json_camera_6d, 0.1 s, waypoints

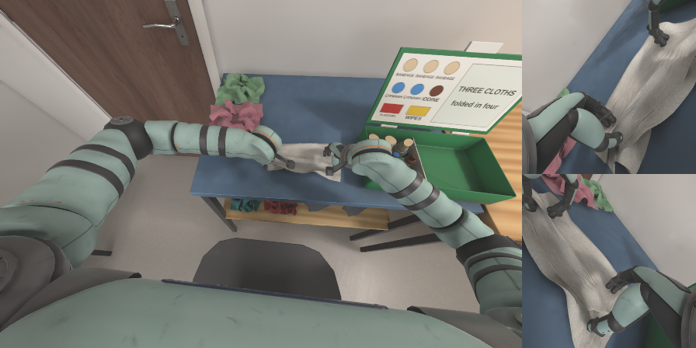R 231 -39 591, 2 46 89, -6 -88 46, 56, tips 13 5 104, 18 74 105, 3 74 105. L 45 -64 607, 1 47 88, -29 85 -44, 18, tips 13 -25 104, 17 -54 105, 3 -56 105. Base. Head 6 54. Camera 1340, -1 -47 -88
{"right": {"position": [0.231, -0.039, 0.591], "rotation": [-0.998, 0.062, -0.009, -0.059, -0.885, 0.462], "gripper": 0.056, "thumb": [0.013, 0.005, 0.104], "index": [0.018, 0.074, 0.105], "middle": [0.003, 0.074, 0.105]}, "left": {"position": [0.045, -0.064, 0.607], "rotation": [0.957, 0.251, -0.145, -0.290, 0.848, -0.444], "gripper": 0.018, "thumb": [0.013, -0.025, 0.104], "index": [0.017, -0.054, 0.105], "middle": [0.003, -0.056, 0.105]}, "base": [0.000, 0.000, 0.000], "head": [0.101, 0.949]}

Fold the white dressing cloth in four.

{"right": {"position": [0.231, -0.039, 0.591], "rotation": [-0.999, 0.053, -0.008, -0.051, -0.886, 0.461], "gripper": 0.056, "thumb": [0.013, 0.005, 0.104], "index": [0.018, 0.074, 0.105], "middle": [0.003, 0.073, 0.105]}, "left": {"position": [0.045, -0.064, 0.607], "rotation": [0.957, 0.250, -0.149, -0.291, 0.851, -0.438], "gripper": 0.018, "thumb": [0.013, -0.024, 0.104], "index": [0.017, -0.054, 0.105], "middle": [0.003, -0.056, 0.104]}, "base": [0.000, 0.000, 0.000], "head": [0.101, 0.949]}
